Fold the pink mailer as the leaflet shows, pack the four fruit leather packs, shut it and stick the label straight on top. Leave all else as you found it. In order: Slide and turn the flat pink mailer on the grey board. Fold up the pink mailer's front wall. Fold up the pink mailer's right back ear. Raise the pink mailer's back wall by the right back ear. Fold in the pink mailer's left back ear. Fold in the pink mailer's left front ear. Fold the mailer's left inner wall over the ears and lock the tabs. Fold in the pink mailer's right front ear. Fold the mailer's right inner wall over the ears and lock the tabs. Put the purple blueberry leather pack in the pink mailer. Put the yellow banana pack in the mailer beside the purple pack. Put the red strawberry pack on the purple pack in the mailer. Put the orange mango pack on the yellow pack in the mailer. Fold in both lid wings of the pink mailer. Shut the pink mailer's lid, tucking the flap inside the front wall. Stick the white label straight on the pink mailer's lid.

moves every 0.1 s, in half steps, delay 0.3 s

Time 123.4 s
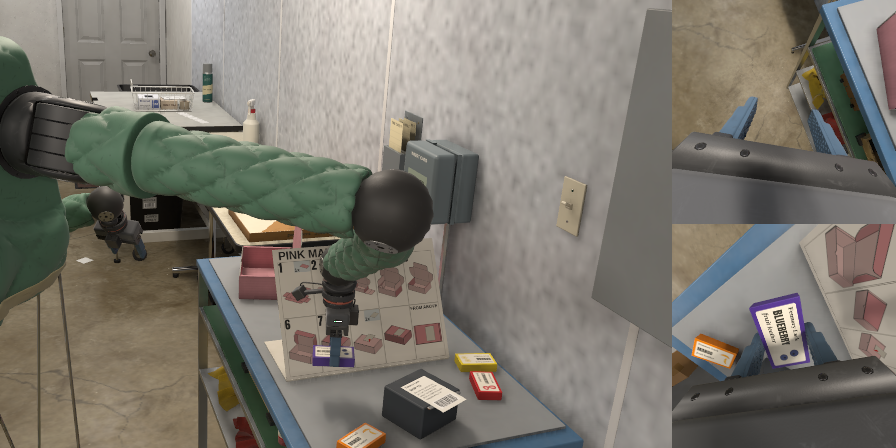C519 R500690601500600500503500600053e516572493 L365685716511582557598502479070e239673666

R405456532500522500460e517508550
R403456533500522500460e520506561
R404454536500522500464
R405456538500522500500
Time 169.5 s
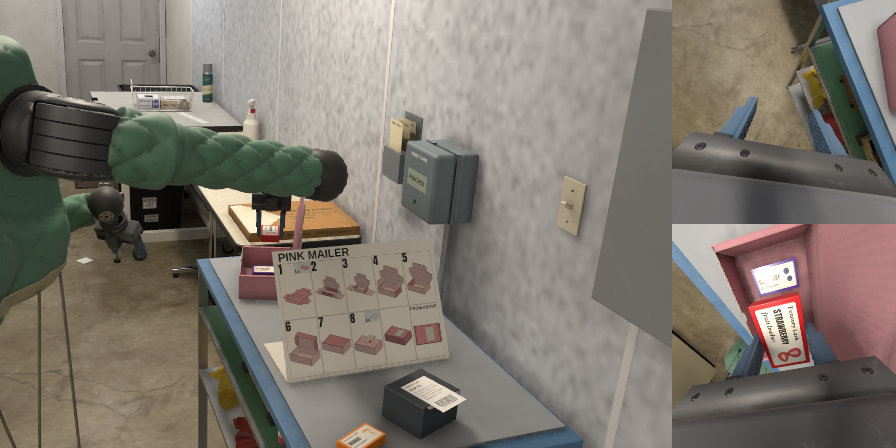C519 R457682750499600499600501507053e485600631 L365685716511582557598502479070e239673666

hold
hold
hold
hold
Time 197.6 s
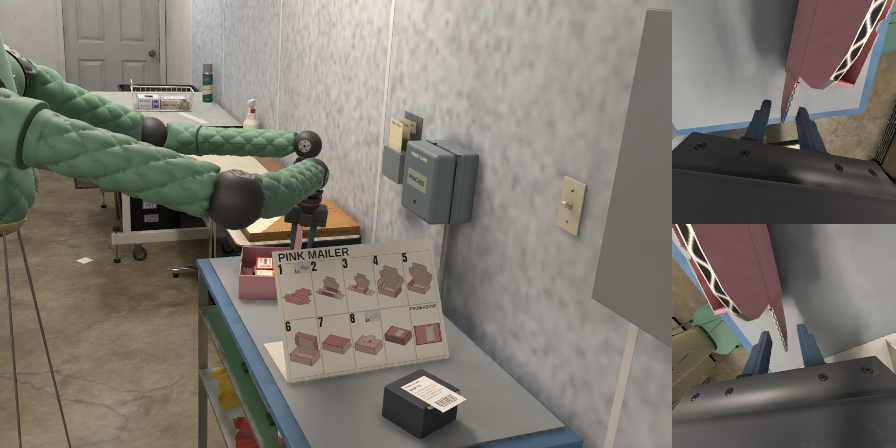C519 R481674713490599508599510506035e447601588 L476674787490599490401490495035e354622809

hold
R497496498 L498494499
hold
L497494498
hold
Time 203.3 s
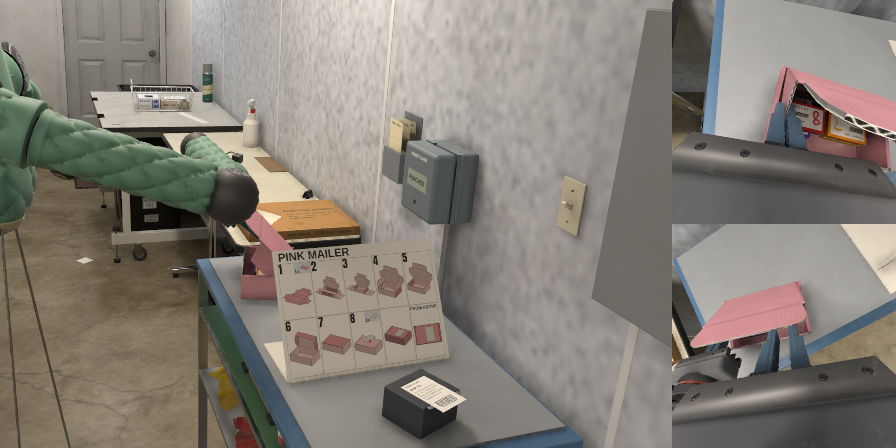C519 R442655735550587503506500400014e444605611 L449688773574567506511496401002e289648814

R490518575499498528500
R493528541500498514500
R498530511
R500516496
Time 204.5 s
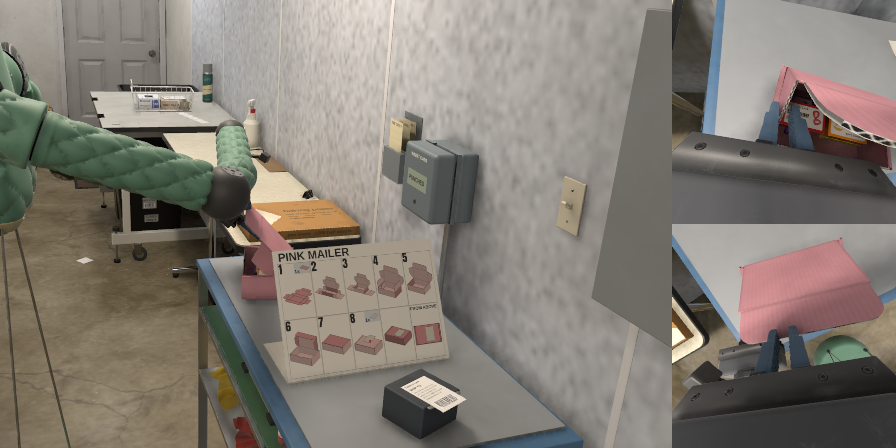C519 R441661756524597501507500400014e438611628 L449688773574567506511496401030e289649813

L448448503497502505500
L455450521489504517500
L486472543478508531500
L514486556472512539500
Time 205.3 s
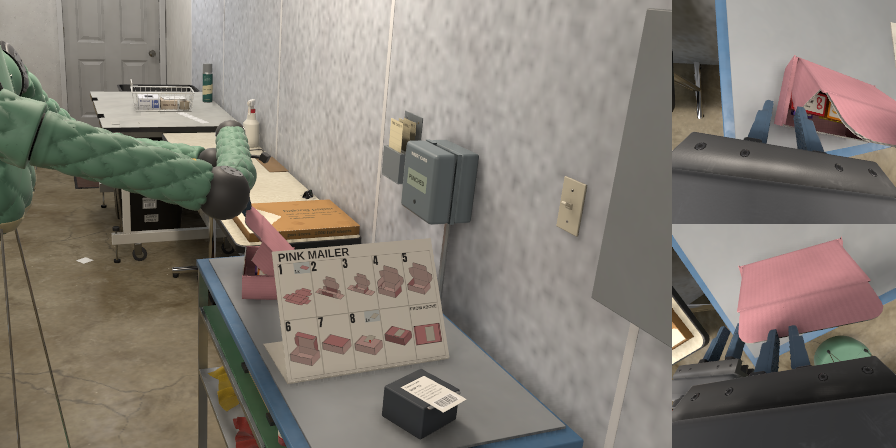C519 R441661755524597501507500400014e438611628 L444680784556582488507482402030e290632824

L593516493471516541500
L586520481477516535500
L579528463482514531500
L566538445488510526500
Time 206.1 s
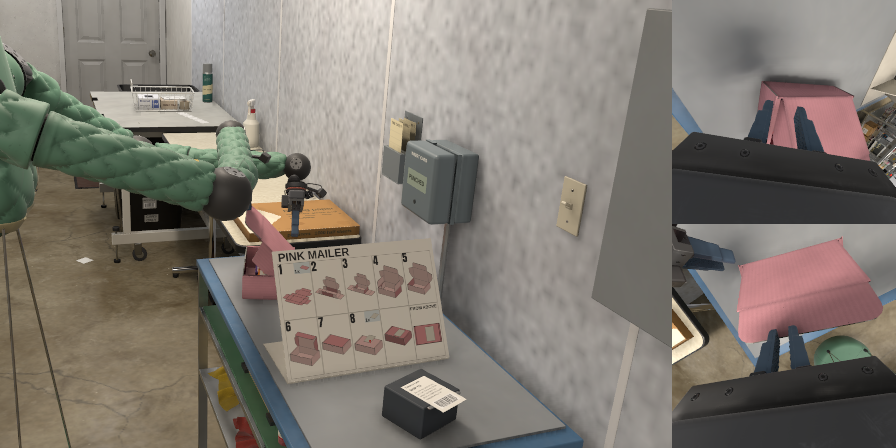C519 R442661756524597501507500400014e438611628 L479692777498586450505450414030e352637800

R481520497502500475500 L485526435e509520475
R476532497502500463500 L483518453e506514483
R476536497503500459500e493500522 L491506480
R486542496503502459500
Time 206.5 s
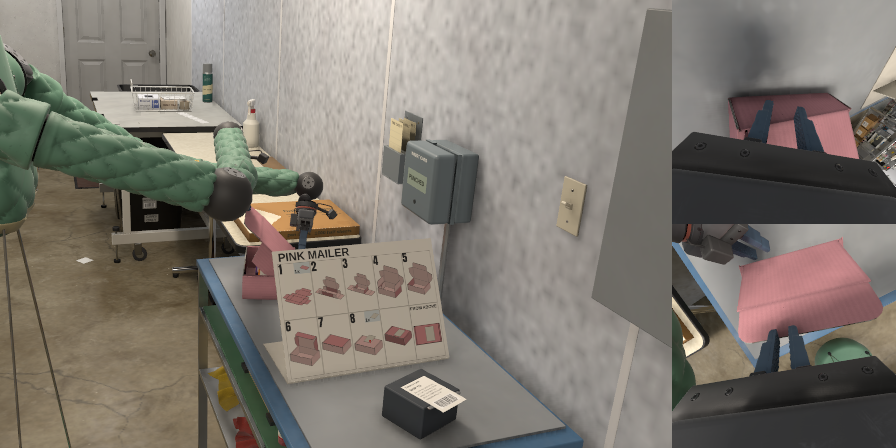C519 R441662755528596502507500400014e438611628 L481700763494586450506450414030e357641794

R495546497502502461500 L497500498
R502550497502500468500
R509550497502500478500
R510548495501500487500e489518510
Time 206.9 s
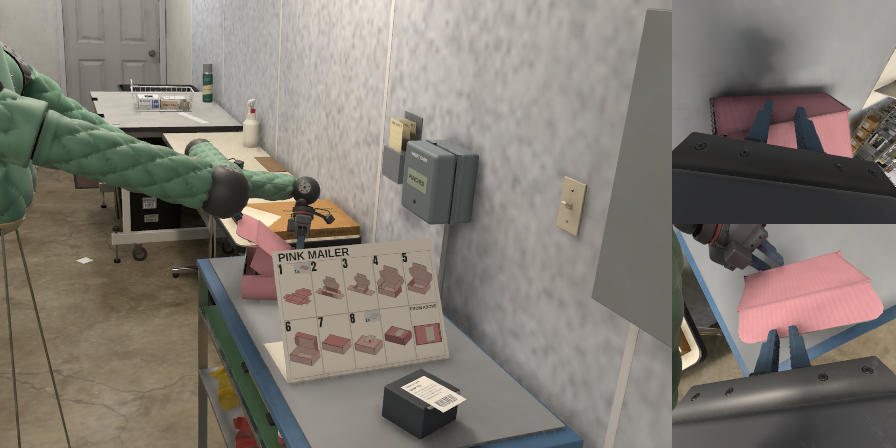C519 R435671755558582503506500400014e436611633 L480702758496586450505450414030e356643793

R509544497500500496500e490516508
R509538497500500507500e492518502 L496474500
R511534498499500516500 L497446498
R511528498499500521500 L484436499
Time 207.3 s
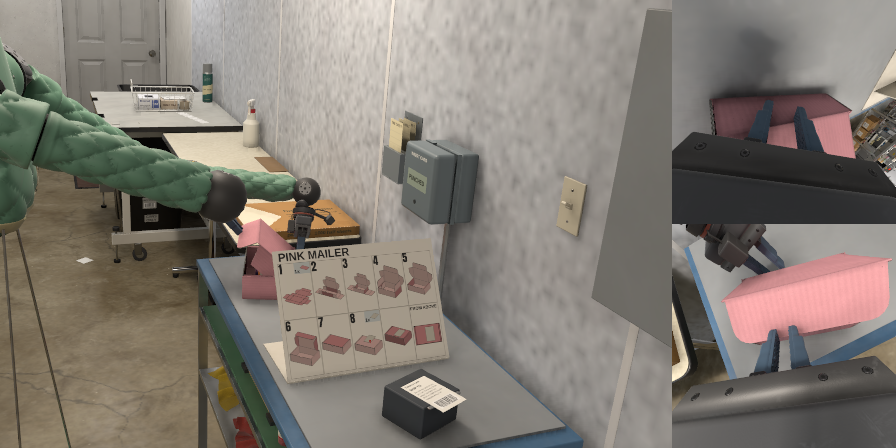C519 R437682755566575504506500400014e434615634 L480702758495586450505450414030e356643793

R508522498499500521500 L460444496
R506514499500500519500 L446456496
R506514499501500517500 L443456496
R509516497500500519500 L453472496
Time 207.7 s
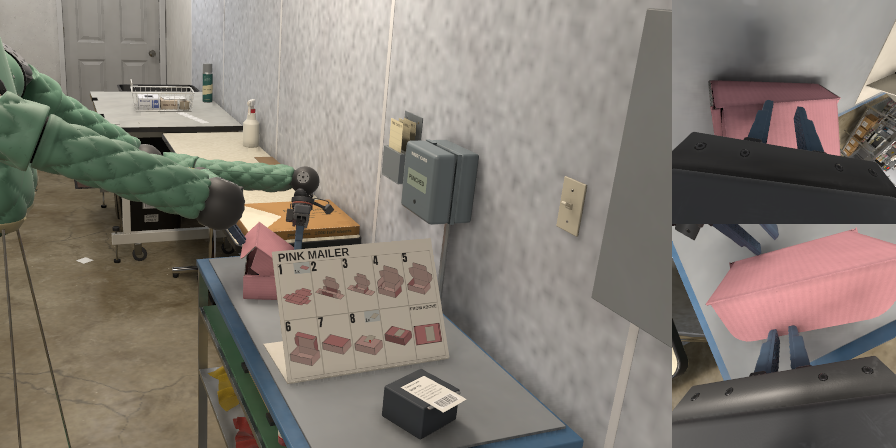C519 R439688755556583503506500400014e434618632 L477692758495586450506450414030e354641796

R514520497498500518500 L470496495
R517524496499500516500 L483512494
R514526497500500512500e491512506 L486516496
R511528498501500510500e491510511 L488514497
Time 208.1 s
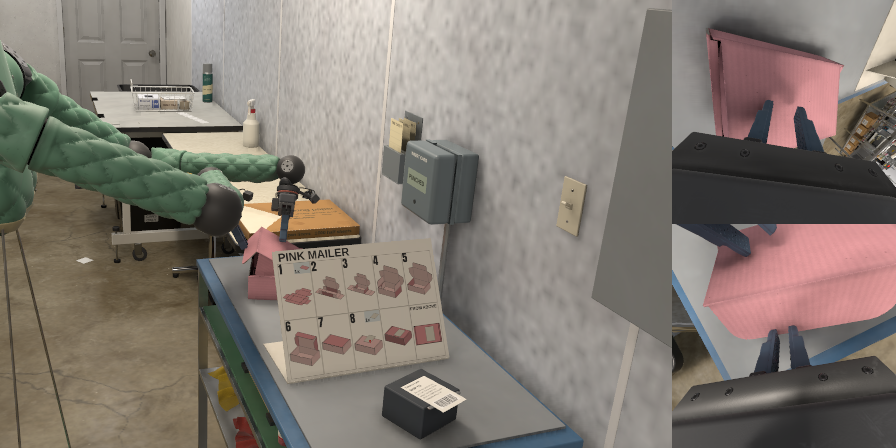C519 R440692755543590502506499400014e433622630 L466686758495586450505450413030e343641803

R506528499500498507500 L487514499
R503520499500498504500 L491508499
hold
R499498497
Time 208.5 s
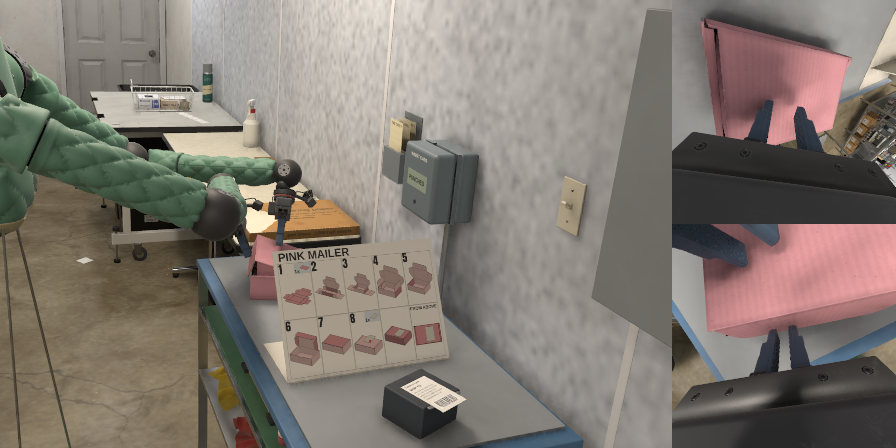C519 R443699755535594502506500400014e432624630 L464689757495586450505450414030e341642804

hold
L498496496500500500540
L503470499497506498540
L514430504493514493540
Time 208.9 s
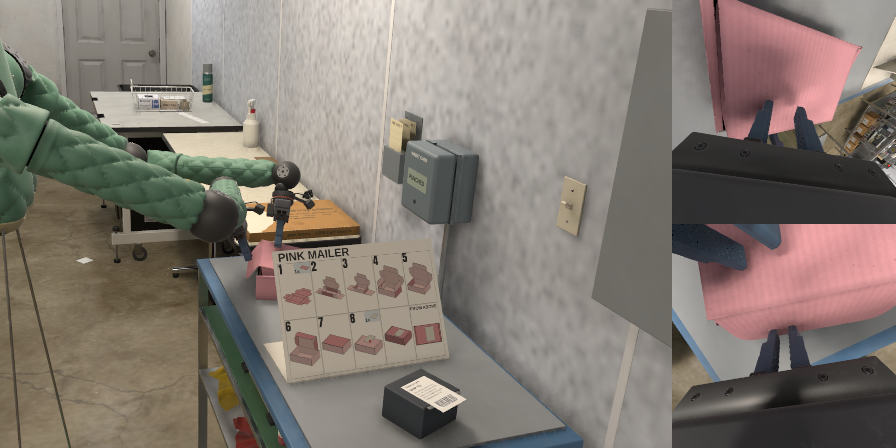C519 R443700755534594502507499400014e431625630 L464690758495586450506450414030e341642803

L535426501487524487539
L553458491483534482500
R499488497502502494500 L567494484480538480500
R500474496501502487500 L573512483478540479500
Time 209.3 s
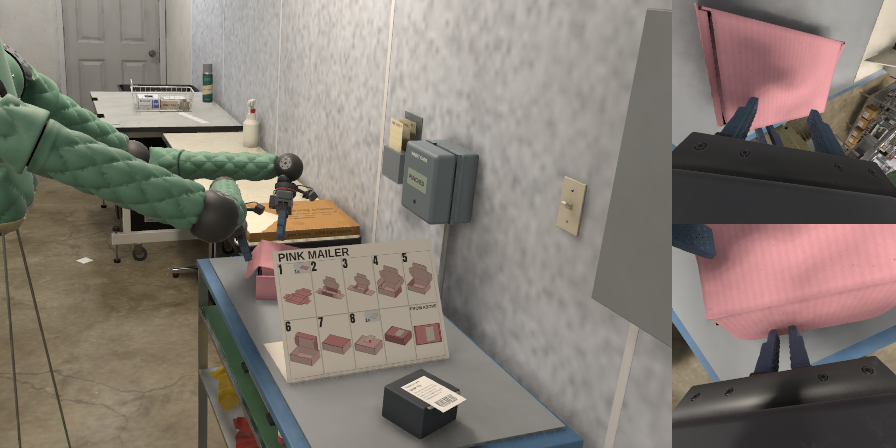C519 R443700755534594502507499400014e431625630 L468679758494584445494445417085e345639803

R499464494502502482500 L567522484481538481500
R498460496501502479500 L555530485485532483500
R498460496500502478500 L531536489490520489500
R501458498501500479500e505476518 L508542495e538496467
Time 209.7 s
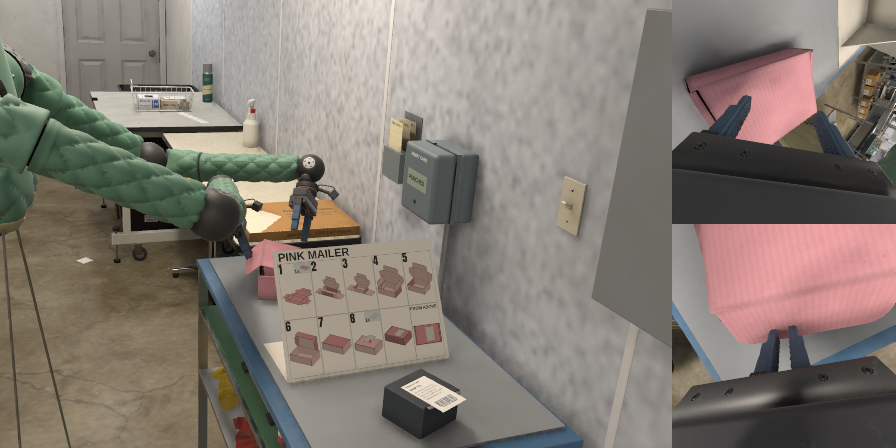C519 R443696755542591502506500400014e432623630 L483682756488575435463436433085e362639792

R503458499501500479500e506476516 L496546500501500498500
R503460499501500479500e504478517 L496548500
R502470497501500484500 L495536497
L498514496
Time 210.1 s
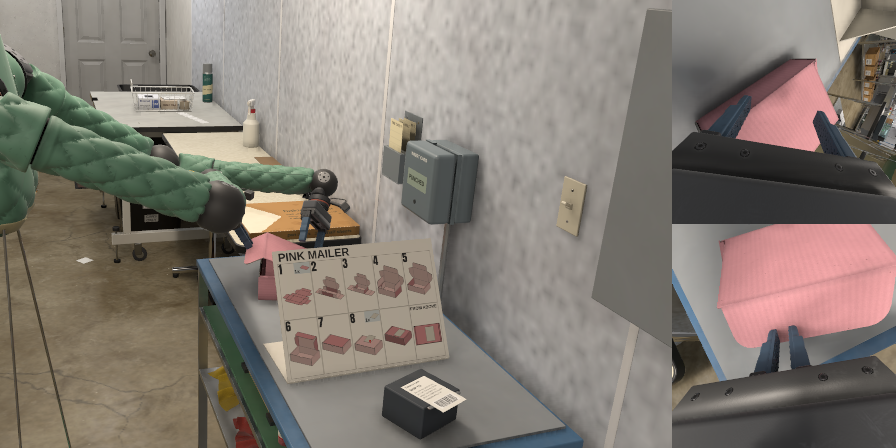C519 R444688755556583503505500400014e434617631 L487691755485573433454435440085e368639786

R499496497
hold
hold
hold
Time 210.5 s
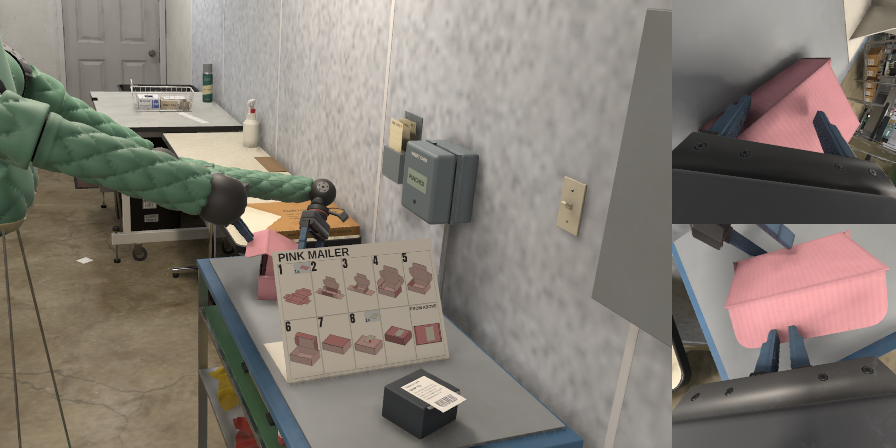C519 R444685755561579503505500400014e435615632 L487696754485573433454435439085e368640784

hold
L497496498
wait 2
L497496498499502497500
L494498498498510492500
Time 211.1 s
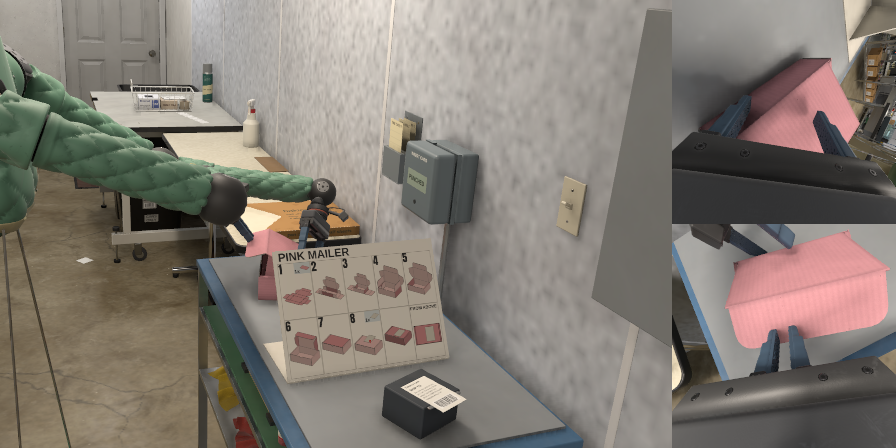C519 R444684755561579503505500400014e435615632 L487696755486573433454435439085e368640785

L488498500498516484500
L487500499496520481500
R498498496499500497500 L486500500495520482500
R492498495501500484500 L489498498498514489500
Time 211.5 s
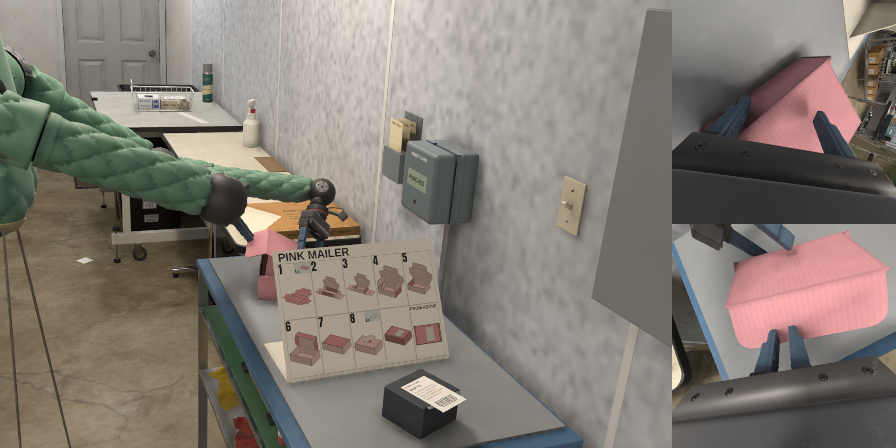C519 R444684755561579503505500400014e435615632 L486696755485573433448437442085e366641785

R487500494502502471500 L495498497501504498500
R491502496503502473500 L500496496502492508500
R497502498501500484500 L504494493503484514500
R505508496499500490500 L504494493504486512500
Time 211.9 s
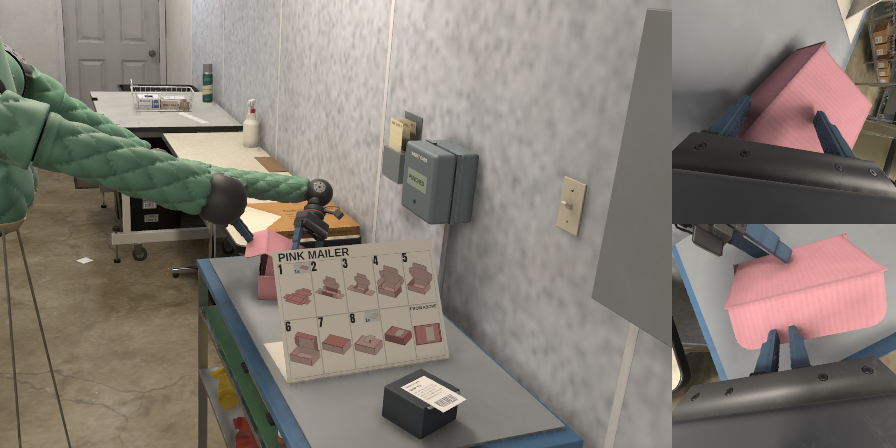C519 R444685755565576503505500400014e435615632 L484697755485573433436441451085e365641786

R509516497500500493500e492506512 L503496495503492507500
R516520498e492508512 L500496496
R518520497500500500500e494510506
R520520499500500507500
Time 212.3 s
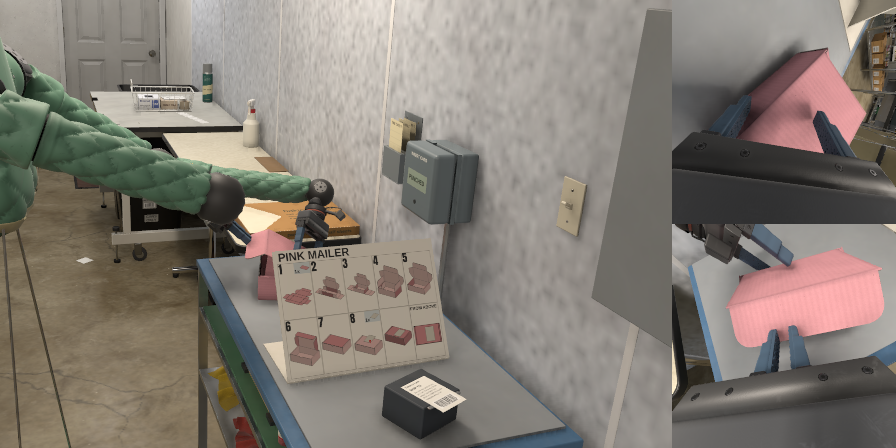C519 R444687754576565503504500400014e433616635 L485697754485573433445438444085e366641785

R521518497499500516500
R521512497499500528500
R518510497500500538500 L497496498499502497500
R520510499498500539500e499508490 L494498498499506494500
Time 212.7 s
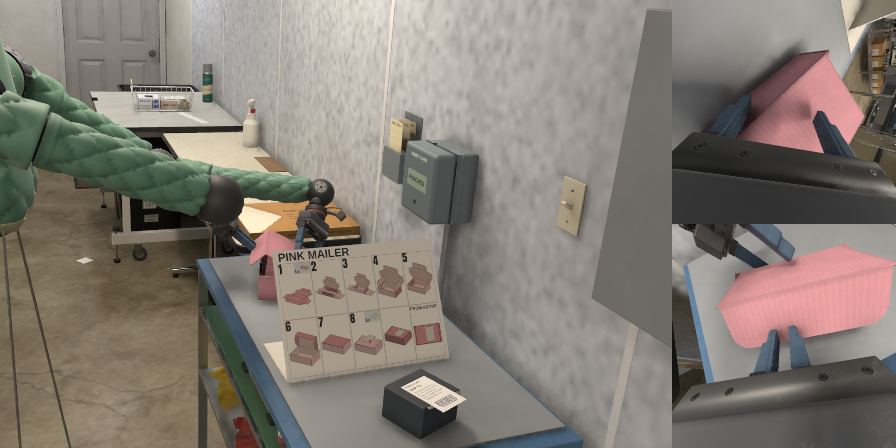C519 R448692755574567503504500400014e433617634 L485697754485573433446438444085e366641785

R520510499500500538500e498506496 L493498500499508494500
R523510498499500535500 L492498502497510493500
R523512498499500531500 L490500501498510492500
R516504498501500517500 L492500502500506496500
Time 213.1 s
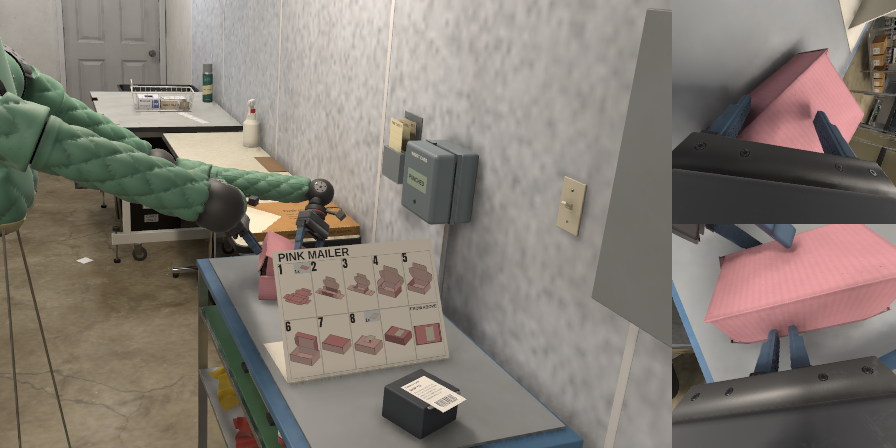C519 R451694755553584502504500400014e434619631 L485697754486573433442439446086e366641785

L493498500
L494498498500502500500
R497494498500500500500
hold
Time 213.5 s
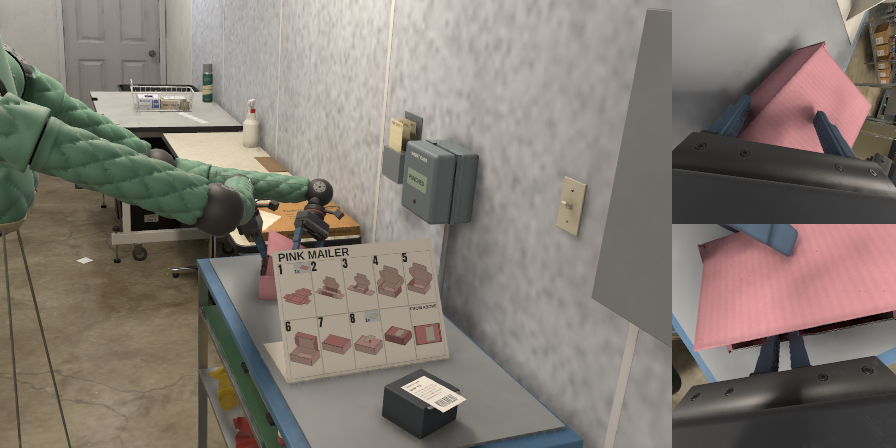C519 R455697755538593502504500400014e434620629 L485697755486573433437441450085e365641786

R498496499
hold
L496500500
L494500501500504496500
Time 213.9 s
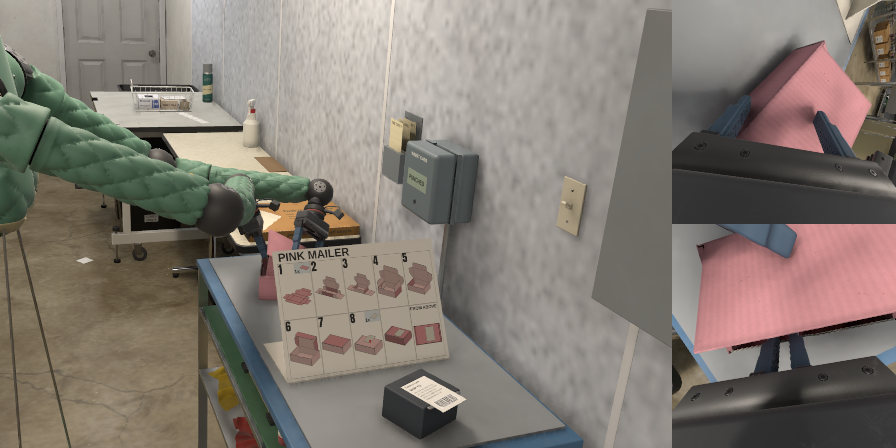C519 R455697755537593502504500400014e434620629 L484697755485573433436441450085e365641786

R498496499 L492502505498508492500
R496494500 L491504506498514489500
R491494499 L490504508498516484500
R485492497 L490504505499518483500
R478486498 L488506504500516486500
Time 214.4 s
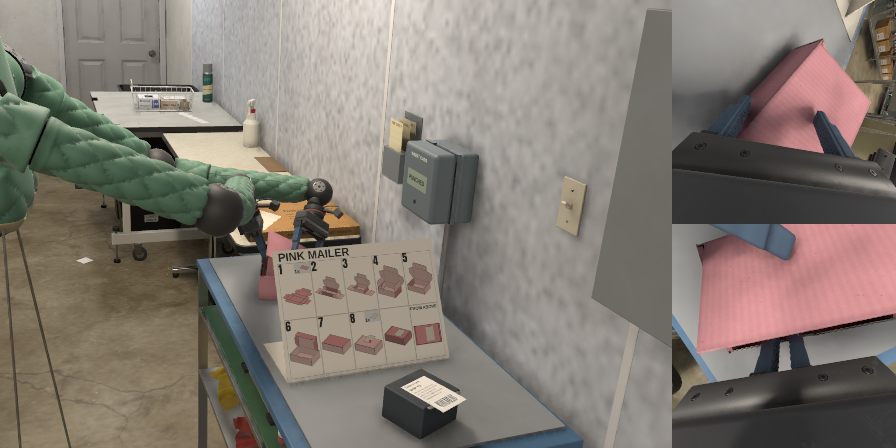C519 R455697755537593502504500400014e433620629 L484697755486572433432443453085e365642786

R472470496 L492508502500510493500
R466456486500500500500e508486498 L493510503
R464448460499500502500e517482473 L496512500
R462448437500500504500e521488449 L497512501
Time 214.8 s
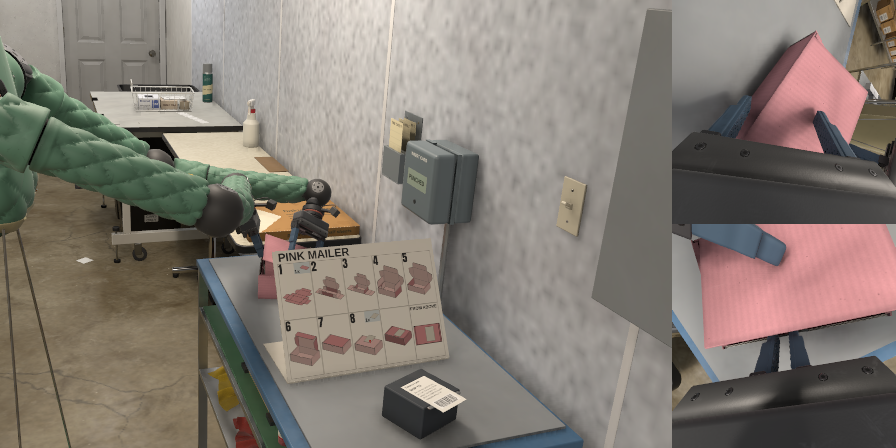C519 R451695755537593502504500400014e434620629 L483698756485573433422450463085e364642786

R459448426500500504500e519492441 L498510499
R461460435500500504500e512496451 L498510499
R477478466 L498512499
L498514499
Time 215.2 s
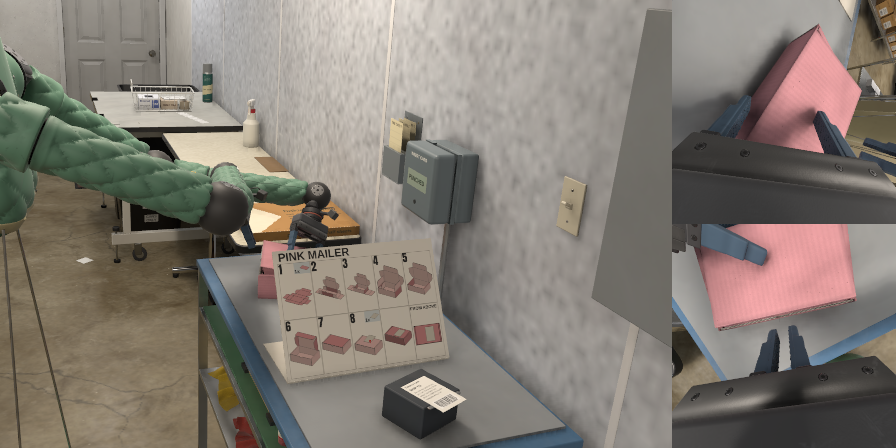C519 R444685745536593502504500400014e439617618 L482700757485572433422450463086e364643786

R497498501
hold
hold
L499498497
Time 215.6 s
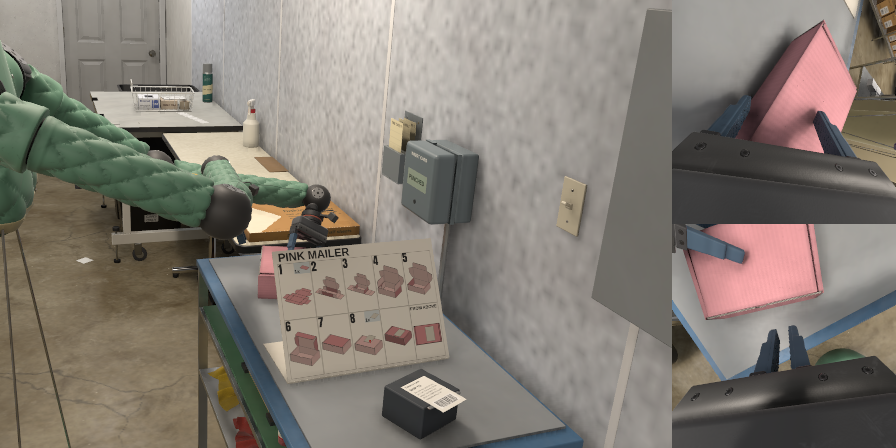C519 R440681739534594501505500400014e439616614 L482703757485572433422449464086e365643785

hold
R499496494500498500516 L499496497
R503496462498490496500 L497462501
R507496419495480492500e518486428 L497418505501498498500
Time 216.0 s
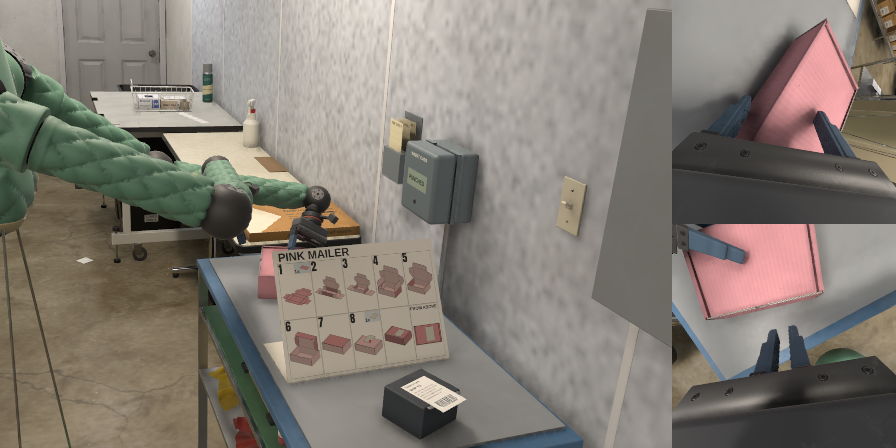C519 R440681739534594501504500400014e439616614 L482703757485573433422450464086e365643785

R509496394497474491500e521478404 L482404513506488499500e479478541
R509496387495472490500e518476398 L460418522512476500500
R508494391495474490500e512476401 L439442532518464502500
R508496396495474490500e507474400 L427458539521456504500
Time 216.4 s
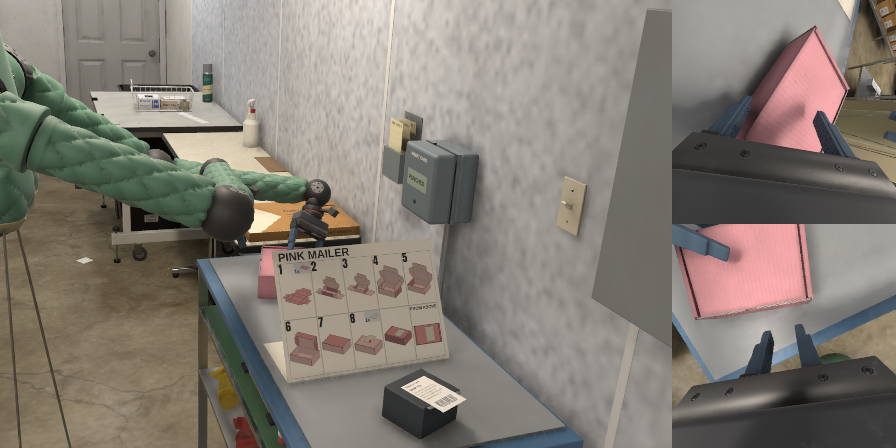C519 R441681728537593503515497401030e443613599 L482692758486573433422451462085e360640792

R510498392493472488500e503470395 L421466545523450505500
R510498392492474490500e499470395 L424466544523452505500
R512498389494474491500e493468393 L423464543524452503500
R511498391495474490500e488466393 L422464540524452503500
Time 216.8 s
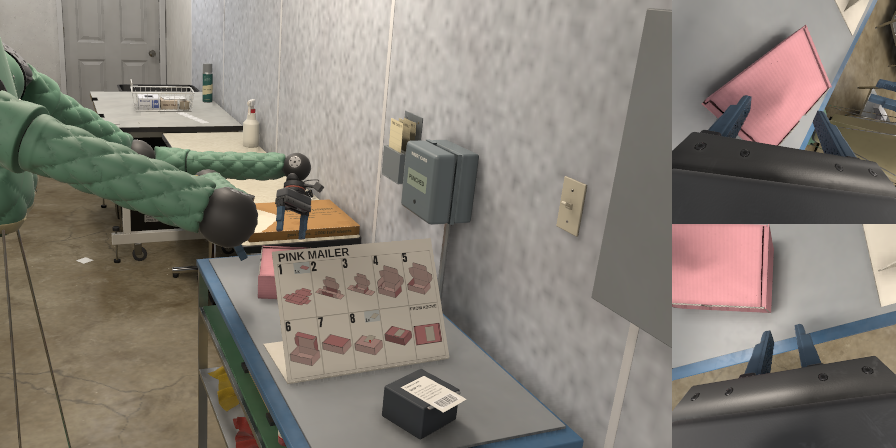C519 R443680704544589509535492407030e445606576 L469681765503582444438457434085e337639808

R508498391495474490500e483466394 L421464542523452505500
R508498391494472491500e475468391 L419464545523450505500
R511496391495472490500e468466391 L420464544523450505500
R508498391495474490500e463462391 L417464540524452503500
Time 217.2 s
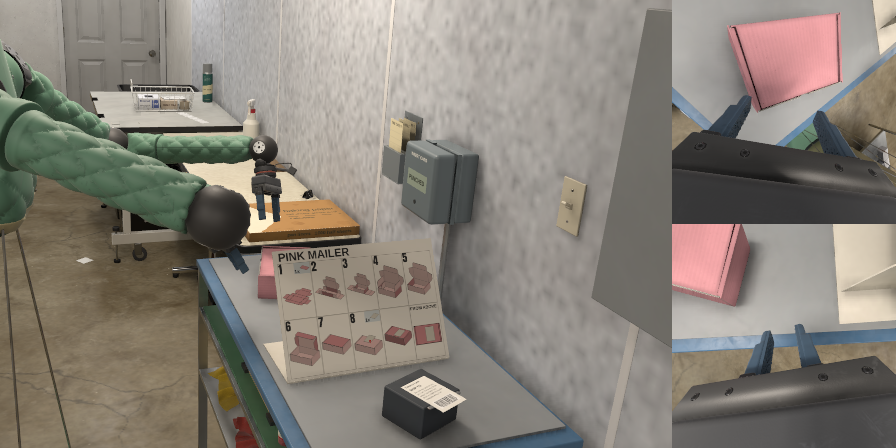C519 R446680681549586514552484416030e442598551 L452673775518591464468470410085e316631821

R507498393495474490500e457464394 L418470528522452502500
R511498391493472488500e448466393 L415474517522450500500
R509498389494472491500e440464393 L416482498519450493500
R508496396495474490500e436468400 L419488481517454485500
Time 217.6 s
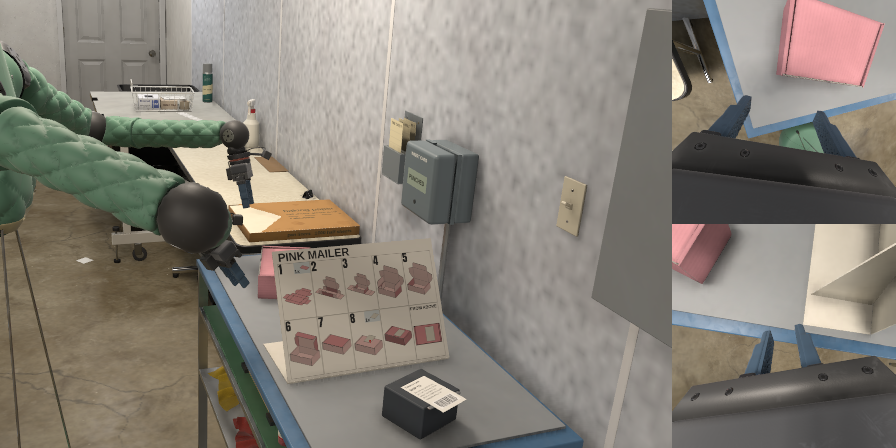C519 R448680658552583521566477429030e433590526 L434666784525596488505487401085e299620830

R515498395495474490500e431466404 L419494471516454482500
R525498397495472490500e430460410 L419494467514452483500
R543500407493474486500e440468431 L446496477509468489500
R563502417490478482500e455476452 L480498490503488495500
